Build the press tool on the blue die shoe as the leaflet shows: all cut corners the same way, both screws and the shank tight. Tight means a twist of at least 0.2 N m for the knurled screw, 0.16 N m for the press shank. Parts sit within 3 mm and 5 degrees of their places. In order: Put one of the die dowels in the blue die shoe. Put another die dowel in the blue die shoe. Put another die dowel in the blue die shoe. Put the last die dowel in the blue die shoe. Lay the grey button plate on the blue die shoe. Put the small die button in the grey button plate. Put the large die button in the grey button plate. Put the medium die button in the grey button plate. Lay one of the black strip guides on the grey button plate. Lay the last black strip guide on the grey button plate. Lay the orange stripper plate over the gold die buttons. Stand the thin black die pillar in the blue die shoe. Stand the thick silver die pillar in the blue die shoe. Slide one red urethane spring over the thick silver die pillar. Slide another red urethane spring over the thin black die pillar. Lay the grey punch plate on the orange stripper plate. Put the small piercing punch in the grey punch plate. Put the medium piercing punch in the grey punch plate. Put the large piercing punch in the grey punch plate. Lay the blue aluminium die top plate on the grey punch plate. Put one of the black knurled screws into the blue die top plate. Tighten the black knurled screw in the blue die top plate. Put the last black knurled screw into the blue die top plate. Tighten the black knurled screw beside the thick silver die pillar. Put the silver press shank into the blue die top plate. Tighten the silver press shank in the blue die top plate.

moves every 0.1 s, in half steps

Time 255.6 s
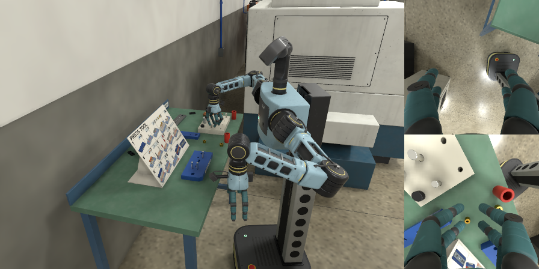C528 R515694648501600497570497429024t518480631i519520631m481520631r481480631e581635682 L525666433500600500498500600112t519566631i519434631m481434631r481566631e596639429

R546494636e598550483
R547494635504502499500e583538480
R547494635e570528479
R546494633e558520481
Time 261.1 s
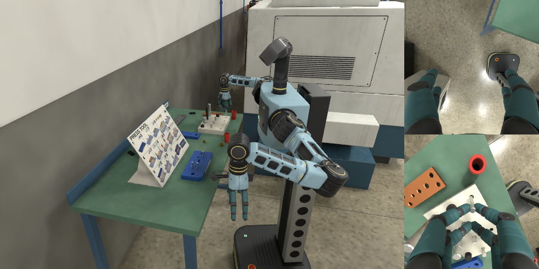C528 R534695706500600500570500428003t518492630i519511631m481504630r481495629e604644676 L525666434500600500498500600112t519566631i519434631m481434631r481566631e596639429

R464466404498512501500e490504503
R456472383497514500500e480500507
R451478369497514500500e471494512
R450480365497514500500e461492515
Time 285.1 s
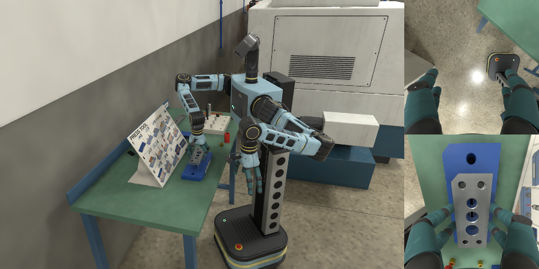C528 R489702567499600501403499525051t519467630i519534631m481534631r481467631e470625638 L538666464500600500469500595112t519566631i519434631m481434631r481566631e608640481

hold
R502512503
R502528503
R502542503
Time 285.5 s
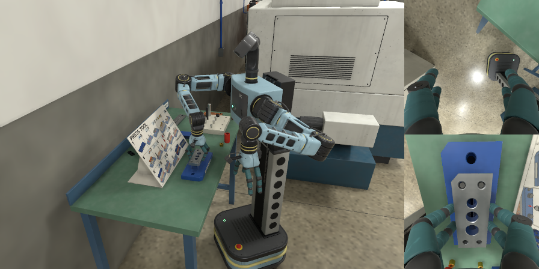C528 R489705567499600501403499525051t519467630i519534631m481534631r481467631e470626637 L538666464500600500469500595112t519566631i519434631m481434631r481566631e608640481

R502542503
R502528503
R502512503
hold
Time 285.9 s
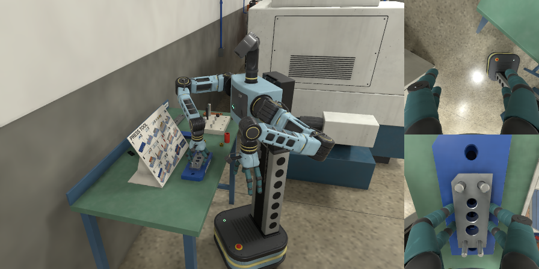C528 R489711567499600501403499525051t519467630i519534631m481534631r481467631e470630636 L538666464500600500469500595112t519566631i519434631m481434631r481566631e608640481

hold
Rt500520496i500464487
hold
R501498502t500510499i500481496m500482497r500517497
Rt500501500i500501500m500501500r500501500
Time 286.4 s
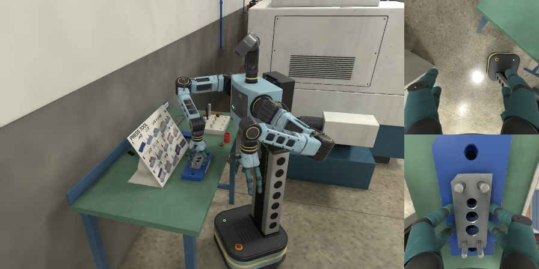C528 R489711567499600501403499525052t519466631i519534631m481534631r481466631e470630636 L538666464500600500469500595112t519566631i519434631m481434631r481566631e608640481

R501496502t500498500i500502500m500502500r500498500
R501494502t500496500i500504500m500504500r500496500
R501476502t500492500i500507500m500507500r500491500
R502444503t500492500i500508500m500507500
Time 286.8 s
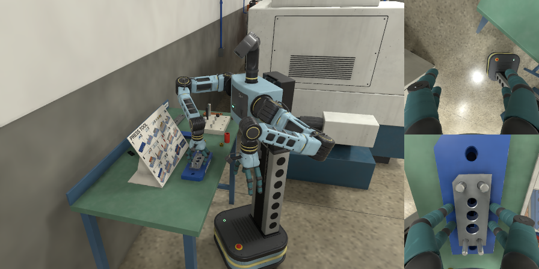C528 R489709567499600501403499525064t519460631i519540631m481540631r481460631e470629636 L538666464500600500469500595112t519566631i519434631m481434631r481566631e607640481

R502416519500502500500t500495500i500505500m500504500
R500406546500508500500i500501500r500498500
R495416579502516499500
R491434610502522499500e496454611
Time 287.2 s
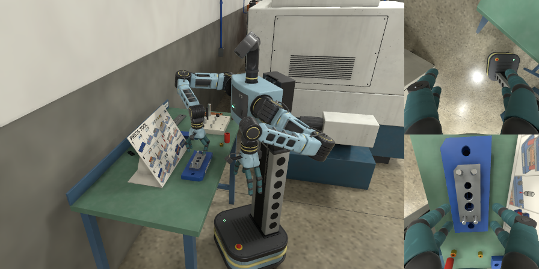C528 R489695575499600500405499530070t519457631i519543631m481543631r481457631e469622644 L539666464500600500469500595112t519566631i519434631m481434631r481566631e607640481

R487448628500526497500
R482454637502528496500
R476456637502530496500
R470456636503530498500
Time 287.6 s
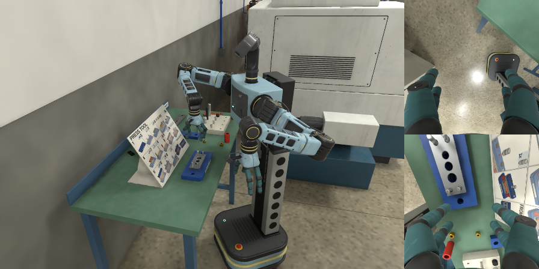C528 R485687597500600499411501545070t519457631i519543631m481543631r481457631e471617668 L538666464500600500469500595112t519566631i519434631m481434631r481566631e607640481

R463456633503530498500
R457456631503532498500
R450454629505532496500e573508623
R443454624505532496500e576512606
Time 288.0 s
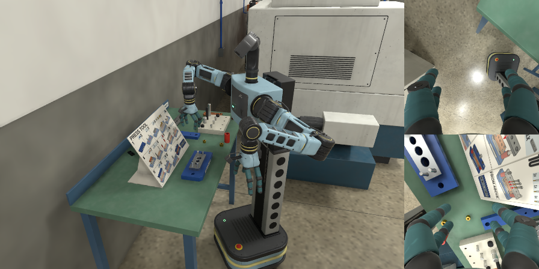C528 R478679618502600500420501560070t519457631i519543631m481543631r481457631e482618692 L539666464500600500469500595112t519566631i519434631m481434631r481566631e607640481

R435454620505532496500e573514585
R426454614504534499500
R418456610504534499500
R410460606504534499500
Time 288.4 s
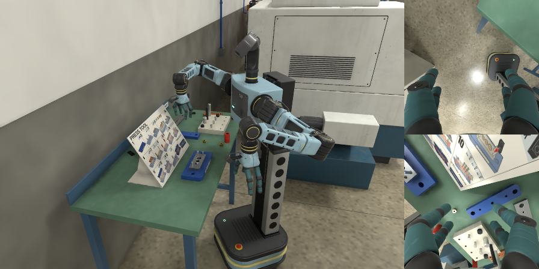C528 R465672637503600500433502574070t519457631i519543631m481543631r481457631e494621705 L539666464500600500469500595112t519566631i519434631m481434631r481566631e607640481

R402478600503532498500
R398502590504532499500
R395534577504530499500
R397562566504528499500
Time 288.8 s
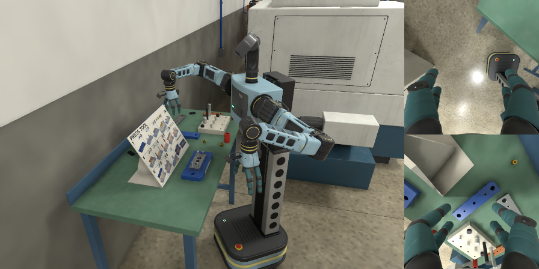C528 R450671650505600500446502584070t519457631i519543631m481543631r481457631e497623708 L538666464500600500469500595112t519566631i519434631m481434631r481566631e607640481

R398582555504526499500
R402592550503524500500e467504473
R405596547504524502500
R405598547502522503500
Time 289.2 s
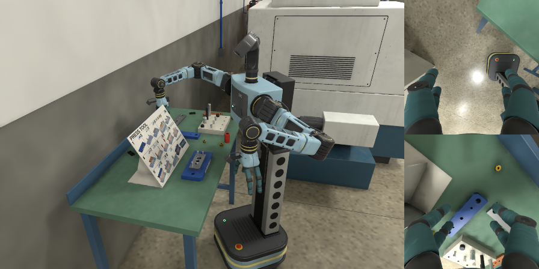C528 R432687659507600501460502592070t519457631i519543631m481543631r481457631e491624703 L538666464500600500469500595112t519566631i519434631m481434631r481566631e607640481

R405598547502522503500
R404598546502522503500
R412592540502520503500
R425584530502518503500
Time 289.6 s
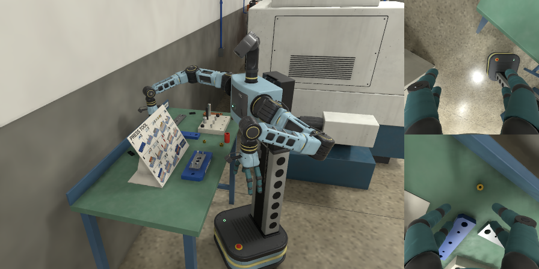C528 R416703666507600501472501596070t519457631i519543631m481543631r481457631e482628694 L538666465500600500469500595112t519566631i519434631m481434631r481566631e608640481

R447564520502512503500
R471538512
hold
hold
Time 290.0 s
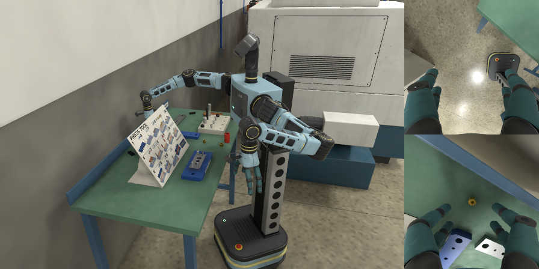C528 R411710668507600501476500597070t519457631i519543631m481543631r481457631e478632687 L538666464500600500469500595112t519566631i519434631m481434631r481566631e608640481

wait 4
R501500502
R501500502
hold
hold
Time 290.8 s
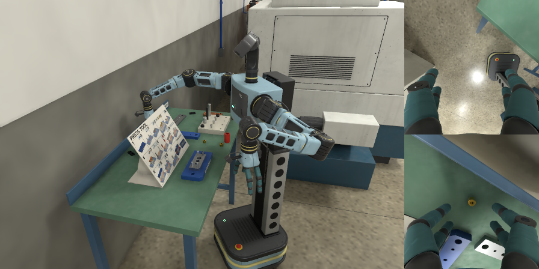C528 R410710668506600502476500597070t519457631i519543631m481543631r481457631e478632687 L538666464500600500469500595112t519566631i519434631m481434631r481566631e608640481

R504518502t500513500i500488500m500489500r500512500
R505534504
R505540504t500512500i500488500m500489500r500512500
R504530502t500512500i500488500m500488500r500512500
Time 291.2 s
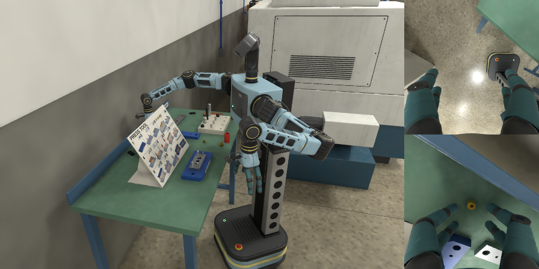C528 R411715668506600502476500597045t519470631i519531631m481532631r481468631e477634686 L538666464500600500469500595112t519566631i519434631m481434631r481566631e608640481

R504516502t500511500i500488500m500488500r500512500
Rt500502500i500496499m500495499r500504499
Rt500511497i500482495m500482495r500518495
Rt500504499i500493498m500493498r500506498
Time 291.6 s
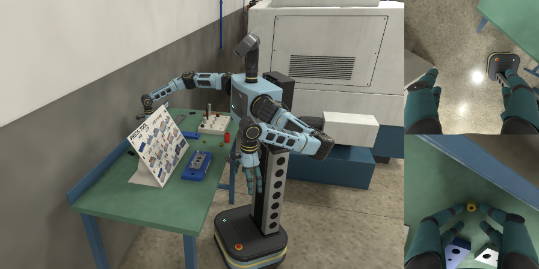C528 R411716668506600502476500597021t519481630i519518629m481519630r481482629e477635686 L538666464500600500469500595112t519566631i519434631m481434631r481566631e608640481

Rt500513496i500481494m500481494r500519494
Rt500501500i500498500m500498500r500502500
Rt500496502i500506503m500501503r500499503
Rm500503504r500497504
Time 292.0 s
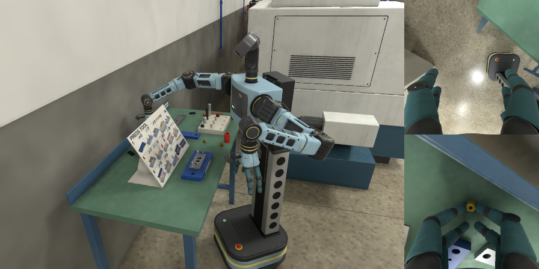C528 R411716668506600502476500597015t519483630i519514629m481512629r481488628e477635686 L538666464500600500469500595112t519566631i519434631m481434631r481566631e608640481

hold
Rt500502500i500497500m500499500r500501500
Rt500507498i500489497m500493497r500507497
Rt500505500i500495500m500499500r500501500
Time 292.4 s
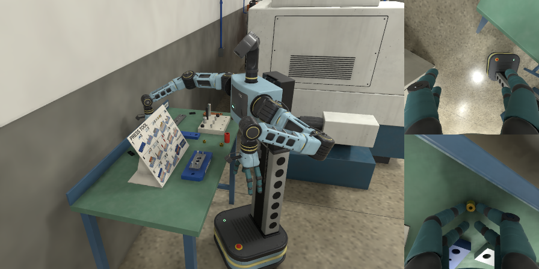C528 R411716668506600502476500597013t519484630i519514630m481511630r481489630e477635686 L538666464500600500469500595112t519566631i519434631m481434631r481566631e608640481

Rt500504501i500497501
Rt500501500i500499499m500499500r500500501
Rt500504498i500492496m500493497r500506497
Rt500507496i500486493m500488494r500512494
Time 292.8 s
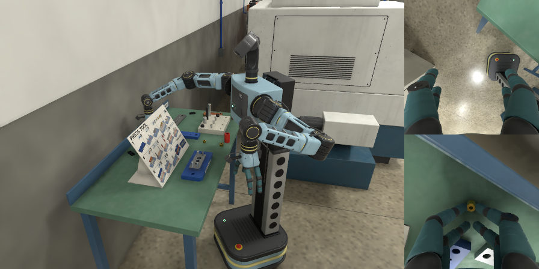C528 R411716668506600502476500597012t519485631i519513630m481508629r481492629e477635686 L538666464500600500469500595112t519566631i519434631m481434631r481566631e608640481

R501494502i500487495r500511495
R503484500t500508497i500487495m500491496r500509496
R503472500m500492497r500508497
R503460500
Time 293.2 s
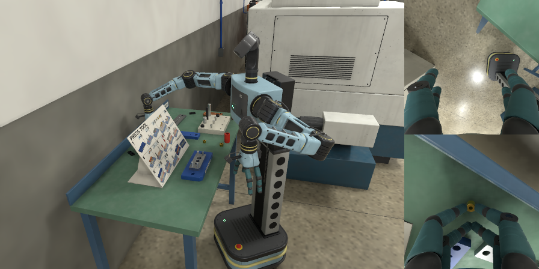C528 R411714668506600502476500597011t519485630i519512630m481506628r481494628e478634687 L538666464500600500469500595112t519566631i519434631m481434631r481566631e608640481

R503460500
hold
hold
R501496502
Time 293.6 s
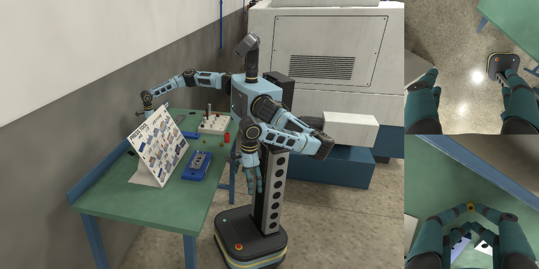C528 R411709668506600502476500597011t519485630i519512630m481506628r481494628e478632688 L538666464500600500469500595112t519566631i519434631m481434631r481566631e608640481

hold
hold
R527474492500494500500
R554448482501488502500
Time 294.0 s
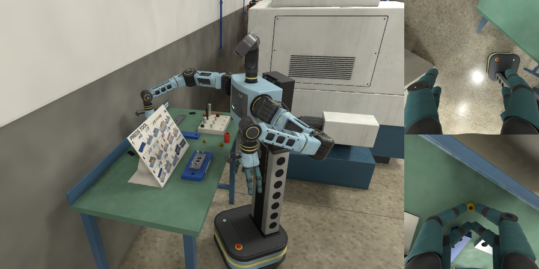C528 R413708668506600502474500597011t519485630i519512630m481506628r481494628e479632689 L538666464500600500469500595112t519566631i519434631m481434631r481566631e608640481

R582422473498484501500e548460566
R597408469498482501500
R603404464499480498500
R602402460499478498500
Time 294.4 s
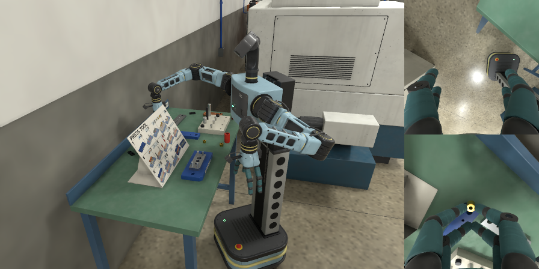C528 R428693662504600502464499593011t519485630i519512630m481506628r481494628e488626701 L539666465500600500469500595112t519566631i519434631m481434631r481566631e608640481

R598400458500478497500
R596398454500478497500
R595398453500476497500
R596402447500476497500
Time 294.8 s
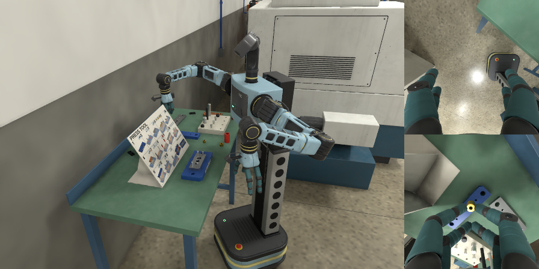C528 R443676654503600503452499588011t519485630i519512630m481506628r481494628e495624707 L538666464500600500469500595112t519566631i519434631m481434631r481566631e607639481

R601428435500472497500
R606460422500470497500
R604498408500468497500e481480482
R599522399499468496500
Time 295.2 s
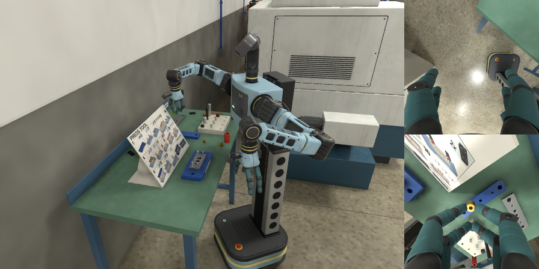C528 R460670641502600504438498578011t519485630i519512630m481506628r481494628e495622706 L539666465500600500469500595112t519566631i519434631m481434631r481566631e607639481

R594536396498466497500
R590542391498466497500
R584546389499466498500
R577548383499468498500e426478400
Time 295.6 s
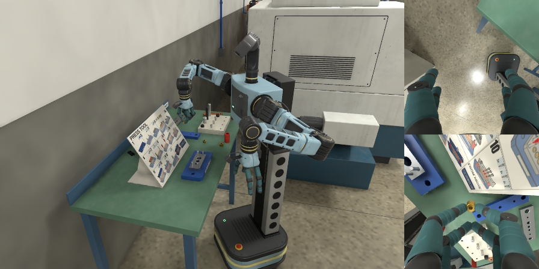C528 R472676625503600505425499567011t519485630i519512630m481506628r481494628e486618697 L538666464500600500469500595112t519566631i519434631m481434631r481566631e607640481

R568548378499468498500e426478380
R559546372496468498500
R551546368496468498500
R542544367496468498500
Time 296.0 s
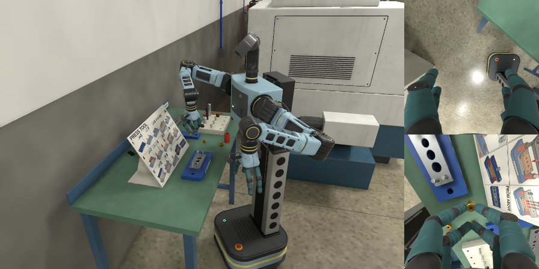C528 R483685601502600506413499550011t519485630i519512630m481506628r481494628e474615676 L538666464500600500469500595112t519566631i519434631m481434631r481566631e607640481

R535544365497468500500
R530542364497470500500
R524546363497472500500
R518550368497474500500e506532362
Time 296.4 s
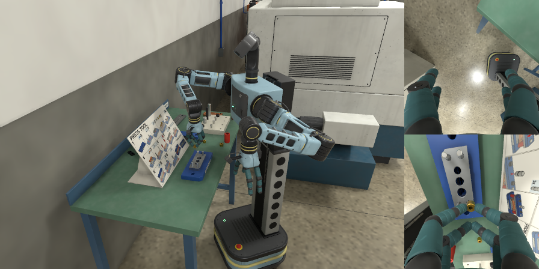C528 R487692578502600507406499535011t519485630i519512630m481506628r481494628e469619650 L538666464500600500469500595112t519566631i519434631m481434631r481566631e607640481

R513560392497478500500e513534385
R508562421496482501500
R504548456
hold
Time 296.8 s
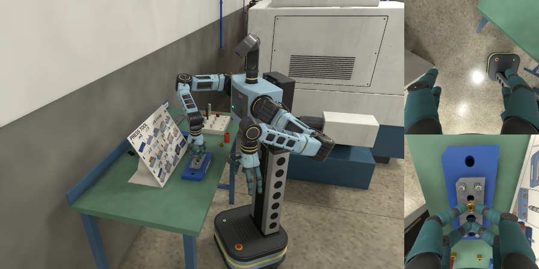C528 R488701566502600507403500526011t519485630i519512630m481506628r481494628e471624634 L538666464500600500469500595112t519566631i519434631m481434631r481566631e607640481

hold
hold
hold
hold
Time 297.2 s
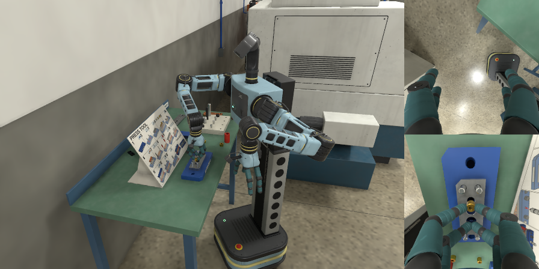C528 R488702565501600505403500525011t519485630i519512630m481506628r481494628e471625634 L538666464500600500469500595112t519566631i519434631m481434631r481566631e607640481

R501504502
R501510502
R501514502
R501516502
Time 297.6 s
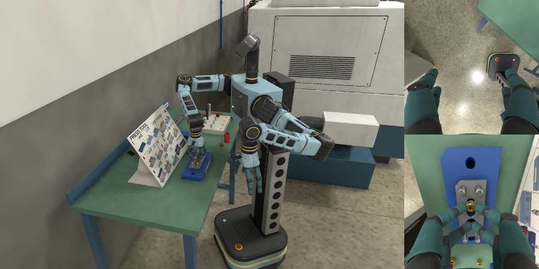C528 R488704565501600505403500525011t519485630i519512630m481506628r481494628e471625633 L538666464500600500469500595112t519566631i519434631m481434631r481566631e607640481

R501516502
R502514503500502500500
R504512502500516500500
R507508502500532500500
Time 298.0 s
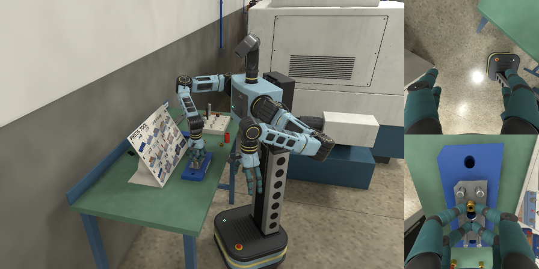C528 R488706565502600506404500530011t519485630i519512630m481506628r481494628e471627633 L538666464500600500469500595112t519566631i519434631m481434631r481566631e607640481

R508506501500544500500
R510504500500548500500
R509504498500550500500
R508502497500548500500
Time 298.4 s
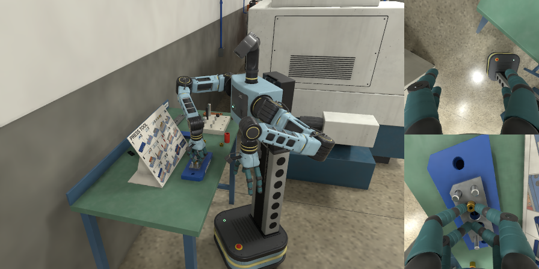C528 R489707564503600505416500555011t518486630i519512630m481506628r481494628e471628632 L538666464500600500469500595112t519566631i519434631m481434631r481566631e607640481

R504500499500534500500
hold
hold
hold
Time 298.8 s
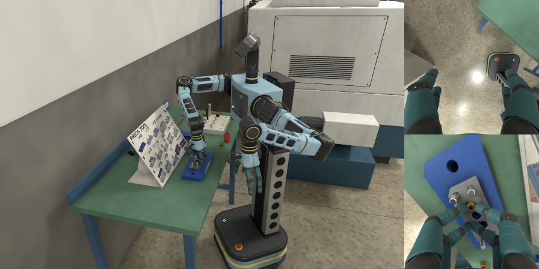C528 R490707564504600505423500564011t518486630i519512630m481506628r481494628e471628632 L539666464500600500469500595112t519566631i519434631m481434631r481566631e607640481

hold
R501498502t500504499i500494498m500496498r500504498
R502496503t501500500i500501500m500501500r500501500
Rt500498500i500502500m500502500r500498500
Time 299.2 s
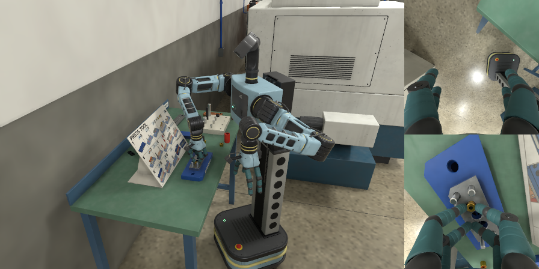C528 R490707564504600505423500564013t519485630i519514630m481507629r481493629e471628632 L538666464500600500469500595112t519566631i519434631m481434631r481566631e607640481

R502492503t500496500i500504500m500504500r500496500
R501470502t500493500i500506500m500510501r500489501
R501448502i500506501m500511502r500488502
R501452502t500497501m500510502r500490502
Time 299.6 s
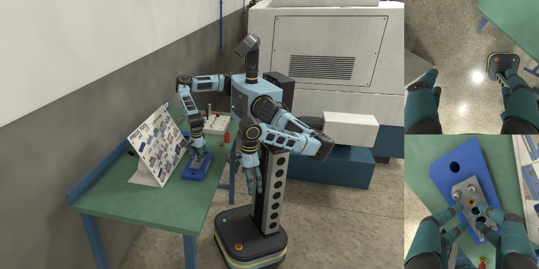C528 R490702564504600505423500564025t519478630i519519631m481516630r481484630e471626633 L538666464500600500469500595112t519566631i519434631m481434631r481566631e607640481

R502472503i500503500m500507501r500493501
Ri500502500
hold
hold
R501486502t500495500i500506500m500506500r500494500
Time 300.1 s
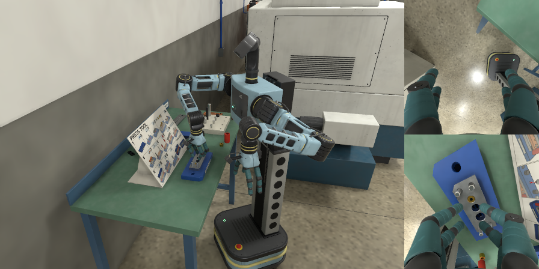C528 R490700564504600505423500564027t519478631i519522631m481521631r481479631e471624633 L538666464500600500469500595112t519566631i519434631m481434631r481566631e607640481

R501476502
R501474502
Ri500502500
hold
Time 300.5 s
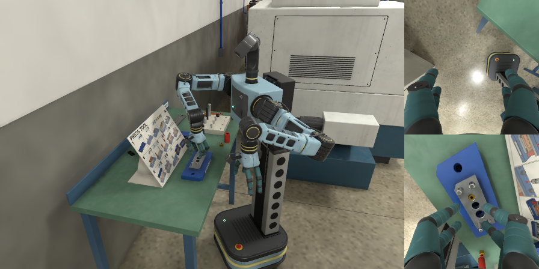C528 R490696564504600505423500564037t519473631i519527631m481527631r481473631e471623634 L539666464500600500469500595112t519566631i519434631m481434631r481566631e607640481

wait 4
R501500504
hold
hold
hold
R502498503 B499500500
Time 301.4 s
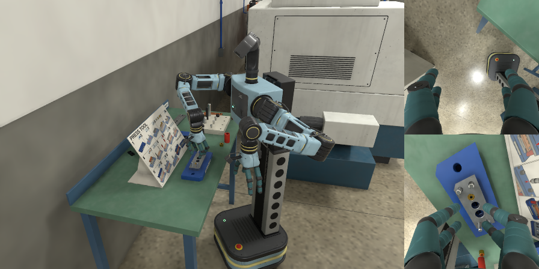C528 R490696564504600505423500564038t519473631i519527631m481527631r481473631e471623634 L538666464500600500469500595112t519566631i519434631m481434631r481566631e607640481

B492500500
B479500500
B463501500
R512496506498500501500 B450501499
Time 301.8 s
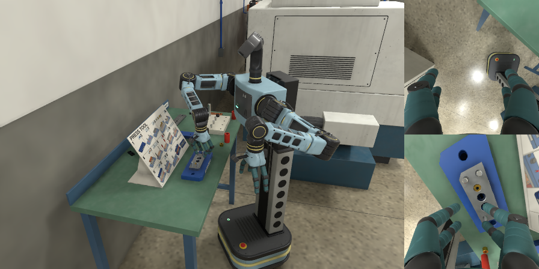C528 R499697567504600505423500564038t519473631i519527631m481527631r481473631e479622636 L547667467501600500469500595112t519566631i519434631m481434631r481566631e615640484

B442501499
R505498504 B439501499
B440501499
B447501499
